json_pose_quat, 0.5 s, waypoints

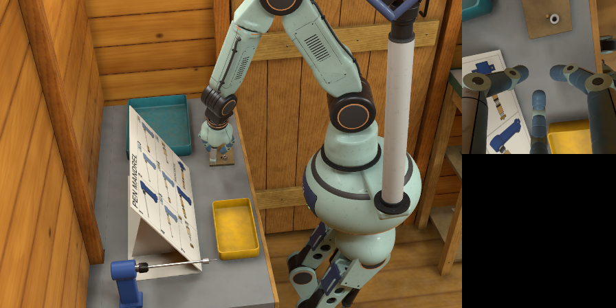R 340 -126 105, 6 -30 -95, -71 66 -25, 30, tips 0 -23 146, 20 12 146, -20 11 146. Base. Camera 408 1253 1219, -6 -77 -63, -99 11 -3
{"arm": {"position": [0.340, -0.126, 0.105], "rotation": [0.033, 0.385, -0.910, 0.152], "gripper": 0.030, "thumb": [0.000, -0.023, 0.146], "index": [0.020, 0.012, 0.146], "middle": [-0.020, 0.011, 0.146]}, "base": [0.000, 0.000, 0.000]}

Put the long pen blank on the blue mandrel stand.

{"arm": {"position": [0.335, -0.276, 0.095], "rotation": [0.014, 0.085, -0.995, 0.052], "index": [0.020, 0.012, 0.147]}}
